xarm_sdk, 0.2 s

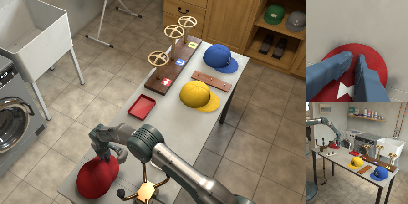R 722 29 22, -1 0 -100, -96 -27 1, 11. Base. Camera 76 376 1422, 41 -45 -80, -75 -67 0
arm.set_servo_cartesian([722.2, 28.9, 21.6, 179.3, 0.0, -74.3])
arm.set_gripper_position(108)
base.move(0.0, 0.0, 0.0)

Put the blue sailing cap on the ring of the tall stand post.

arm.set_servo_cartesian([723.6, 2.0, 19.6, 179.3, 0.0, -78.3])
base.move(0.0, 0.2, 0.0)
